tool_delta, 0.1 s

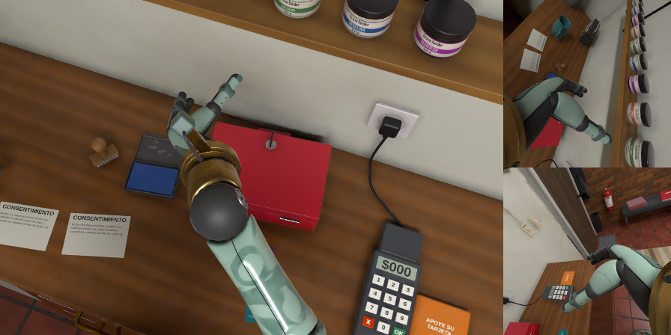R 127 615 -122, 24 43 87, 86 32 -40, 81, tips 13 -10 103, 18 89 104, 3 90 105. L -43 524 365, 30 5 95, 69 -70 -18, 81, tips 13 10 103, 18 -89 104, 3 -89 105. Camera 1000, 2 90 44, 100 -2 0

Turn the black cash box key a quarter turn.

R500499501500500500500 L465458548498515439500
